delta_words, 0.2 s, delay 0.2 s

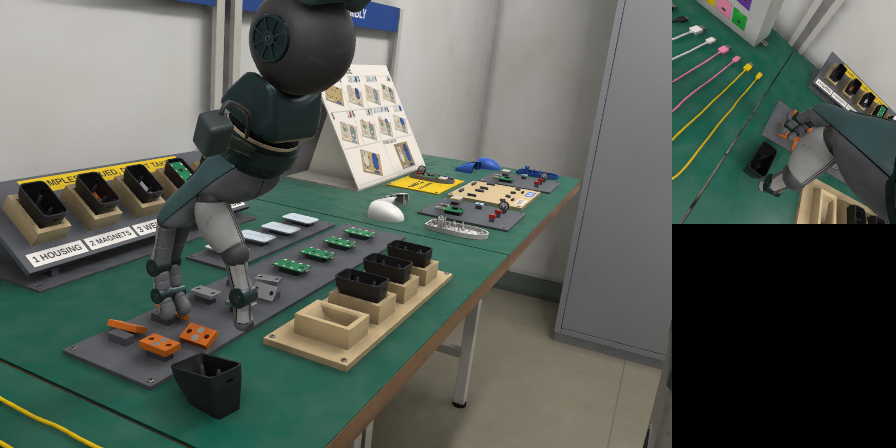R -93 224 493, 14 98 -15, -77 20 60, 71, tips 15 4 125, 24 90 125, 6 90 125. Base. Camera 310, 2 28 96, 100 -8 0

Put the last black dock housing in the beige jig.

R down 5 close 1t500501500i500500500m500501500 B500500500
